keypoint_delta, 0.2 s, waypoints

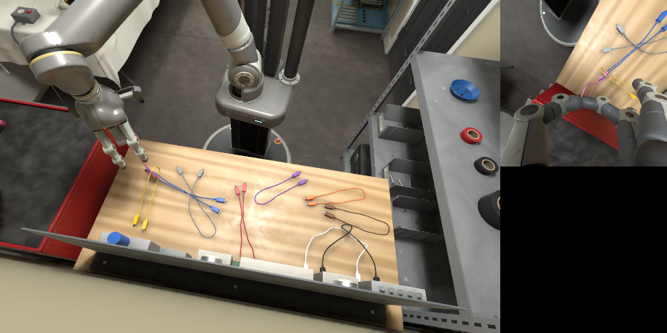R -341 606 419, 3 99 11, 35 9 -93, 0, tips 0 -13 159, 30 94 177, 0 5 161, -30 95 176. Base. Camera 1666, 3 89 46, 100 -3 0

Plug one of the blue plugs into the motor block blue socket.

R500510524510496519511499510t500523483i500500500m500466469r500500500
